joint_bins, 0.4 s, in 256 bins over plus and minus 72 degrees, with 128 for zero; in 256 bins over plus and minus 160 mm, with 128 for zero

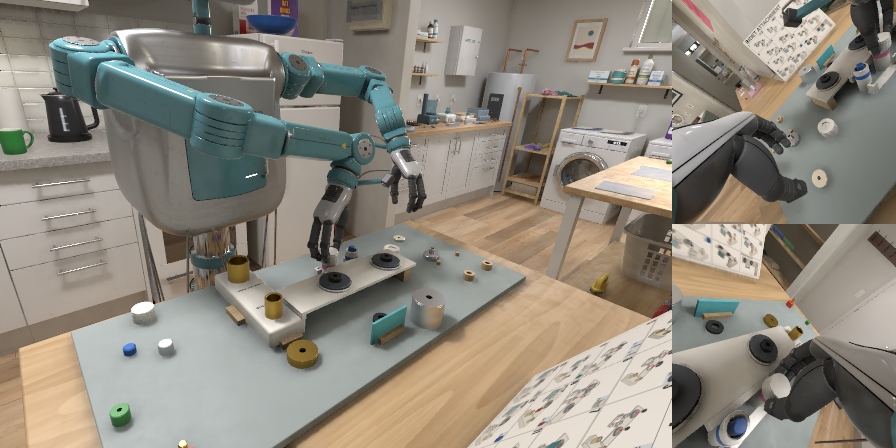R joints 80 -18 -100 61 65 -115 156, 424 45 88, 1 -2 -100, 23 -97 2, 35, tips 15 21 125, 24 71 126, 6 71 126. L joints 49 89 -66 129 51 -42 41, 397 342 122, 2 0 -100, -97 26 -2, 52, tips 15 -13 124, 24 -80 125, 6 -80 126. Torso joints 372. Base. Camera 898 -439 436, -63 67 -39, 71 70 5

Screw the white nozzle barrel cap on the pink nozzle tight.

124 149 130 175 91 139 81 112 128 126 128 128 131 128 128 130 128 128 128 128 128 128 128 128 139 128 128 128 128 128 128 128 128 128 129 128 128 128
